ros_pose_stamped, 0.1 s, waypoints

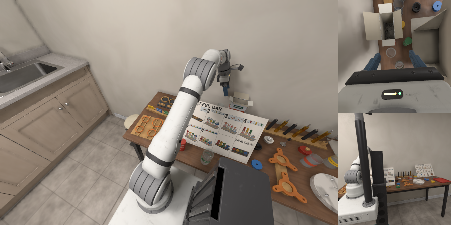R -127 -677 271, -41 0 -91, -1 100 1, 82. Base. Head -66 47. Camera -44 77 757, 28 -62 -73, -91 -41 0
pose: {position: {x: -0.1269, y: -0.6767, z: 0.2705}, orientation: {x: 0.004, y: -0.977, z: -0.003, w: 0.211}}
gripper: {position: 0.0820}
base: {forward: 0.0000, left: 0.0000, turn_left: 0.000}
head: {pan: -1.149, tilt: 0.820}

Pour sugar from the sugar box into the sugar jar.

pose: {position: {x: -0.1319, y: -0.6953, z: 0.2373}, orientation: {x: 0.039, y: -0.977, z: 0.007, w: 0.210}}
head: {pan: -1.133, tilt: 0.820}
